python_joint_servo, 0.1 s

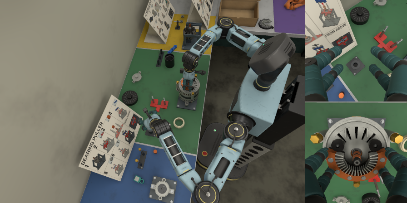R joints 91 28 -86 109 -88 94 155, 405 -45 180, 0 0 -100, -28 96 0, 89, tips 19 -52 131, 19 54 131, -19 48 133, -19 -47 133. L joints 81 91 -76 126 -95 53 -78, 494 299 236, 61 -28 -74, -42 -91 0, 47, tips 19 32 131, 19 -32 131, -19 -32 131, -19 32 131. Torso joints 707. Base. Camera 168 585 1198, 32 -36 -88, -87 -48 -12
right.servo_j([1.592, 0.492, -1.508, 1.898, -1.533, 1.634, 2.698])
right.gripper.move(0.089)
right.move_thumb(0.019, -0.052, 0.131)
right.move_index(0.019, 0.054, 0.131)
right.move_middle(-0.019, 0.048, 0.133)
right.move_ring(-0.019, -0.047, 0.133)
left.servo_j([1.412, 1.593, -1.321, 2.200, -1.661, 0.918, -1.353])
left.gripper.move(0.047)
left.move_thumb(0.019, 0.032, 0.131)
left.move_index(0.019, -0.032, 0.131)
left.move_middle(-0.019, -0.032, 0.131)
left.move_ring(-0.019, 0.032, 0.131)
torso.move(0.707)
base.move(0.000, 0.000, 0.000)

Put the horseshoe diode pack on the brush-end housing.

right.servo_j([1.584, 0.494, -1.516, 1.904, -1.545, 1.625, 2.701])
right.gripper.move(0.074)
right.move_thumb(0.019, -0.013, 0.127)
right.move_index(0.021, -0.007, 0.118)
right.move_middle(-0.017, -0.003, 0.122)
right.move_ring(-0.017, 0.003, 0.121)
left.move_thumb(0.019, 0.032, 0.132)
